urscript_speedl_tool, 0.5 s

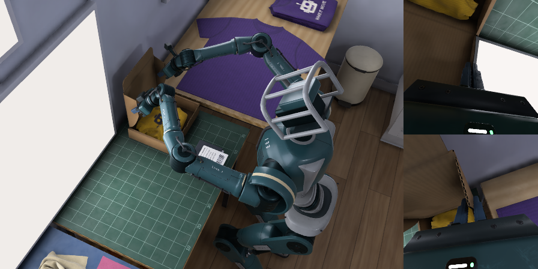R -97 1382 1399, -54 77 34, 52 -1 85, 14. L -196 1382 1177, -62 76 21, -32 -1 -95, 2. Base. Camera 1579, 5 79 61, 100 -6 0

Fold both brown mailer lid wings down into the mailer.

speedl(in_tool([-0.007, -0.001, -0.004, 0.00, 0.05, 0.00]), a=5) # right
rq_move(224) # right
speedl(in_tool([0.006, 0.000, -0.004, 0.00, -0.05, -0.01]), a=5) # left
rq_move(248) # left
set_base([0.000, 0.000, 0.000])
